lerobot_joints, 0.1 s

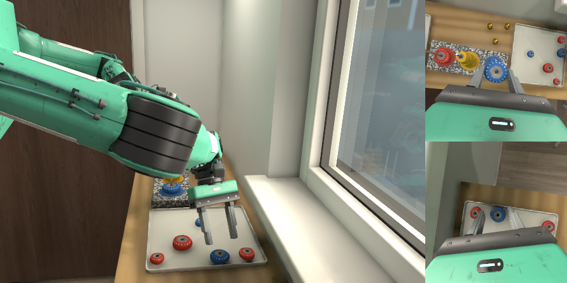R joints 74 38 -102 97 -121 96 150, 569 -279 70, 4 -49 -87, -99 -10 1, 52. L joints 72 36 -91 127 41 -82 -101, 506 74 178, 49 -13 -86, -25 -97 1, 51. Torso joints 696. Base. Camera 304 -922 516, 33 89 -30, 94 -34 2
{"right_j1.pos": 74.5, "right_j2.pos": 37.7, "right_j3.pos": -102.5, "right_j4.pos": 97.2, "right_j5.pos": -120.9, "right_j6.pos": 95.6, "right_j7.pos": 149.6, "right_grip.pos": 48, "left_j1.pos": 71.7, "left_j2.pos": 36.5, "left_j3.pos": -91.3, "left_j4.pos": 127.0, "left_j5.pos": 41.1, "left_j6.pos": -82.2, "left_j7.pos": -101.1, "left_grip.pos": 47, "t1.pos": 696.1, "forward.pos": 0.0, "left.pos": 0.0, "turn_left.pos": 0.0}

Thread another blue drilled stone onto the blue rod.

{"right_j1.pos": 74.0, "right_j2.pos": 37.4, "right_j3.pos": -102.7, "right_j4.pos": 96.7, "right_j5.pos": -121.3, "right_j6.pos": 95.2, "right_j7.pos": 149.7, "right_grip.pos": 48, "left_j1.pos": 72.0, "left_j2.pos": 36.0, "left_j3.pos": -91.0, "left_j4.pos": 124.7, "left_j5.pos": 41.7, "left_j6.pos": -80.9, "left_j7.pos": -102.4, "left_grip.pos": 38, "t1.pos": 696.1, "forward.pos": 0.0, "left.pos": 0.1, "turn_left.pos": 0.0}
